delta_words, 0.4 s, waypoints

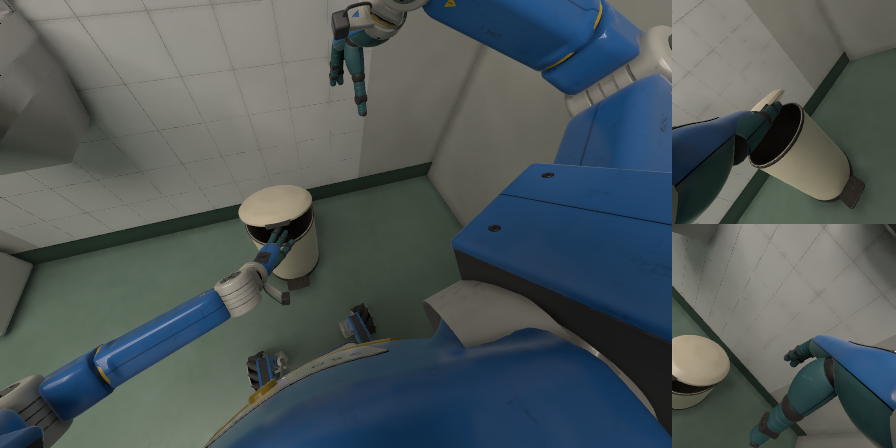R 24 250 463, 0 100 0, -41 0 91, 96, tips 15 -12 123, 21 106 124, 4 106 125. L -168 645 277, 1 99 17, -7 17 -98, 27, tips 55 -104 75, 26 -141 101, 5 -152 103. Base. Head -24 57. Camera 1054, 0 84 54, 100 0 0

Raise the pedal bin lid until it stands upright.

R right 0 tipaway 0 L left 16 up 82 away 58 tipnear 1 open 2t500500500i501497496m499497497 B500500500
